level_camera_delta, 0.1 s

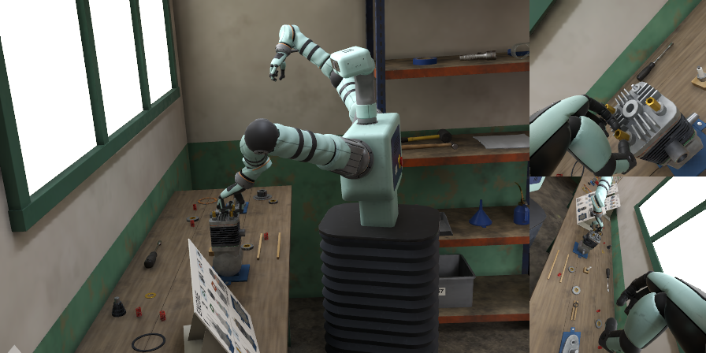R 30 334 2503, -7 100 5, -61 0 -79, 12, tips 14 22 91, 14 57 92, 6 36 63. L -152 664 1852, 0 100 0, 100 0 -5, 9, tips 15 -24 90, 16 -53 92, 6 -37 56. Base. Camera 886, -2 28 96, 100 7 0

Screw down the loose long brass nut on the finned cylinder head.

R499501501500500500501t500499500m500500499 L499500501500457500504t500503501i499496499m500500505 B500500500
